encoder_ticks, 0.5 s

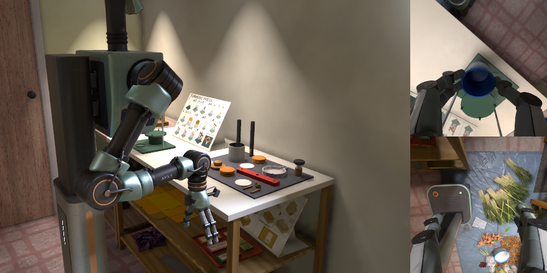R joints -45 6 140 1 -95 94, 185 -261 825, 0 -6 -100, 1 -100 6, 126, tips 0 -75 146, 12 74 147, -12 74 147. L joints -2 77 88 77 -88 -57, 411 592 981, 0 0 -100, -58 82 0, 49, tips 0 33 145, 12 -32 147, -12 -33 146. Torso joints 759. Base. Camera -392 -1093 1426, 56 78 -27, 81 -58 1
1541,2113,3639,2055,965,3112,126,0,-75,146,12,74,147,-12,74,147,2027,2924,3046,2926,1050,1400,49,0,33,145,12,-32,147,-12,-33,146,759,0,0,2048

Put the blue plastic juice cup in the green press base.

1540,2114,3640,2056,966,3113,126,0,-75,146,12,74,147,-12,74,147,2026,2925,3047,2926,1050,1401,34,0,25,144,12,-26,146,-12,-26,145,759,0,0,2057
